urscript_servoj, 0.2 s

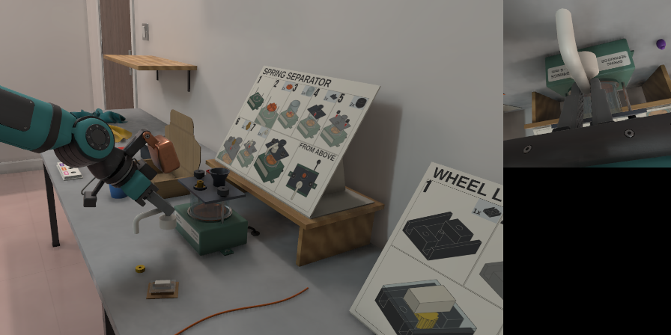R joints -17 -14 131 -26 22 34, 608 128 94, 69 4 -72, -6 100 0, 11. Camera 371 -646 463, 47 82 -32, 88 -48 5
servoj([-0.2937, -0.2440, 2.2908, -0.4537, 0.3778, 0.5967])
rq_move(230)

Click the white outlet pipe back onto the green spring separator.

servoj([-0.2865, -0.2570, 2.1859, -0.3440, 0.4843, 0.4725])
rq_move(254)
